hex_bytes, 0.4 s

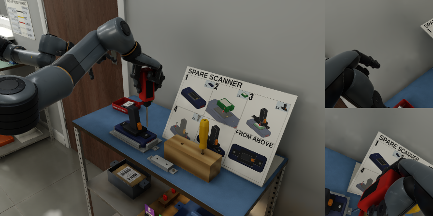R -50 353 833, -1 100 3, 86 -1 51, 36, tips 16 18 123, 26 70 125, 6 71 124, -14 43 56. L -252 376 1093, 49 86 11, -71 47 -52, 71, tips 17 13 122, 29 -105 124, 6 -43 75, -13 -40 67. Base. Camera 610, 0 46 89, 100 0 0

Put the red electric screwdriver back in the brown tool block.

446A5B7BB80B813598C97800800800800800800800800800800800800800800800800800800433800800800800800800800800800800800800800800800
